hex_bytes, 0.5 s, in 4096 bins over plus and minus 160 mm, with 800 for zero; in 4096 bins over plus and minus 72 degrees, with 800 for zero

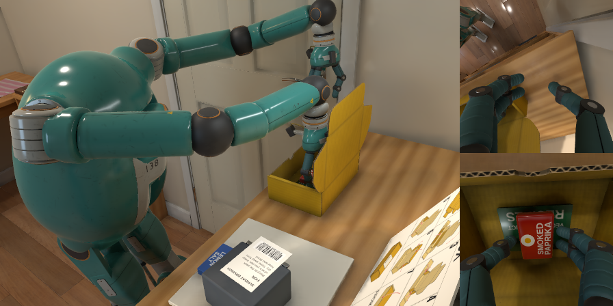R 174 590 846, 5 100 -4, 61 0 79, 60, tips 0 -40 145, 12 38 147, -12 38 147. L 245 468 1083, 6 99 -12, 93 -1 38, 36, tips 0 27 146, 12 -26 147, -12 -26 146. Base. Camera 1503, -5 51 86, 100 9 0

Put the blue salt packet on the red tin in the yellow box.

7EB77F5438008008003FB8007278008008DC8008008DC800800800800800800800B6F800800800800800800800800800800800800
